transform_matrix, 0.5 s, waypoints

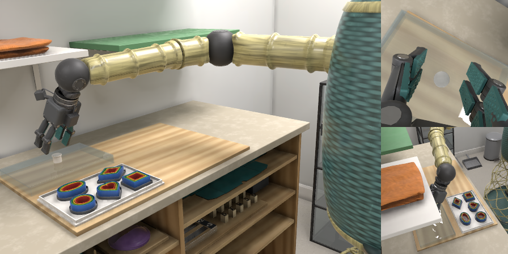R 921 146 106, 52 0 -86, 0 -100 0, 61. Camera 47 834 469, 49 -82 -31, -86 -50 -4
matrix: 0.856 -0.005 0.516 0.921 -0.003 -1.000 -0.003 0.146 0.516 0.001 -0.856 0.106; gripper: 0.061

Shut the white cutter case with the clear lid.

matrix: 0.852 -0.002 0.523 0.924 -0.001 -1.000 -0.002 0.145 0.523 0.001 -0.852 0.101
